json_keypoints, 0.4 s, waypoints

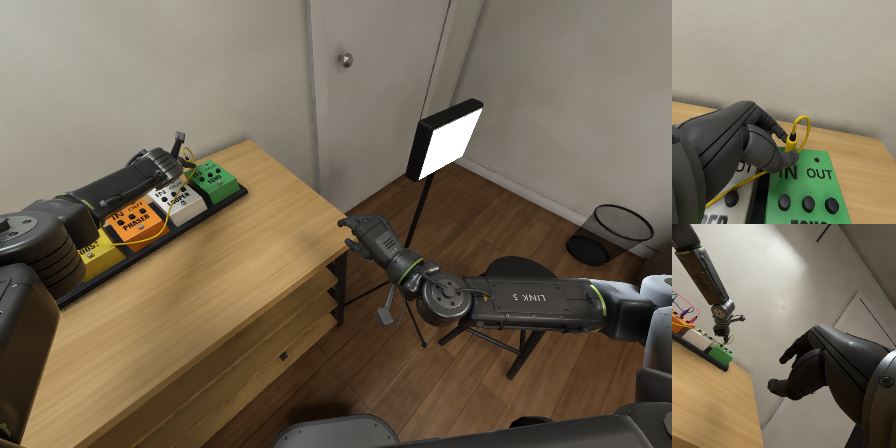R 443 -62 162, 68 46 -56, 47 32 83, 15, tips 13 20 104, 13 59 106, 5 37 62, -8 34 56, -18 33 50. L 792 338 97, 66 -32 -68, -45 -89 -2, 7, tips 14 -25 104, 13 -52 106, 6 -38 52, -9 -36 47, -18 -35 42. Base. Head -6 49. Camera 132 -9 554, 65 -7 -76, -11 -99 0
{"right": {"points": [361.0, -117.9, 229.7, 434.9, -67.8, 147.5, 451.3, -56.8, 176.5], "thumb": [12.8, 20.0, 104.2], "index": [12.7, 58.7, 105.5], "middle": [5.4, 36.7, 62.1], "ring": [-8.0, 34.1, 55.7], "little": [-18.1, 32.8, 50.3]}, "left": {"points": [713.1, 376.9, 178.5, 785.8, 326.2, 96.4, 798.1, 350.4, 96.9], "thumb": [13.6, -25.5, 103.8], "index": [13.0, -52.4, 105.9], "middle": [5.8, -38.1, 52.2], "ring": [-8.9, -36.0, 47.0], "little": [-18.4, -35.1, 42.5]}, "base": [0.0, 0.0, 0.000], "head": [-0.112, 0.855]}

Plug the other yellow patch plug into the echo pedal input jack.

{"right": {"points": [361.0, -117.9, 229.5, 434.9, -67.8, 147.4, 451.2, -56.8, 176.3], "thumb": [12.9, 19.9, 104.2], "index": [12.6, 58.7, 105.5], "middle": [5.4, 36.3, 62.1], "ring": [-8.0, 34.1, 55.8], "little": [-18.0, 32.8, 50.4]}, "left": {"points": [716.5, 374.0, 204.1, 785.8, 323.0, 119.0, 799.3, 350.4, 119.1], "thumb": [12.9, -23.1, 104.0], "index": [12.9, -55.1, 105.1], "middle": [4.9, -37.2, 57.8], "ring": [-8.5, -34.0, 51.8], "little": [-17.9, -33.5, 46.6]}, "base": [-0.1, -0.1, 0.000], "head": [-0.114, 0.854]}
